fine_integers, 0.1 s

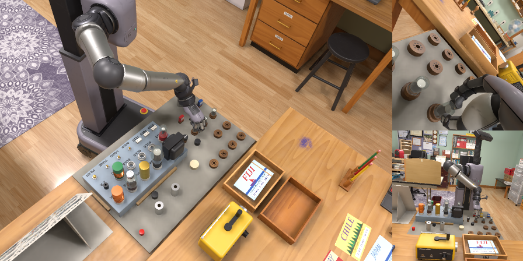R 508 -148 66, 0 0 -100, 94 -34 -1, 25, tips 13 22 104, 20 59 105, 5 59 104, -9 34 55. Base. Camera 733 -843 1089, -17 54 -82, 89 44 11
50831,-14801,6566,-25655,-18042,34,2500,1305,2162,10361,1972,5915,10460,524,5930,10443,-855,3388,5480,0,0,0

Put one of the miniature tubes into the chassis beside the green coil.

50849,-14809,5817,-25685,-18023,31,2123,1299,2326,10469,1972,5629,10577,524,5543,10557,-856,3403,5495,1,-4,-1
